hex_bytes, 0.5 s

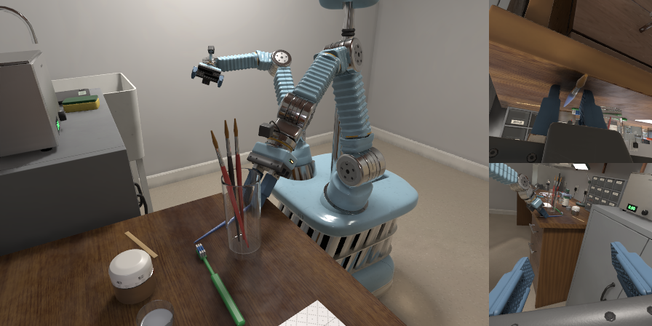R -157 231 1251, 2 7 -100, -93 -37 -5, 94. L -1 373 599, -49 70 -51, 72 0 -70, 27. Camera 391, -2 43 90, 100 5 0

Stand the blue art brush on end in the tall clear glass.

8008008008008008000007E28007CC800800800FFF
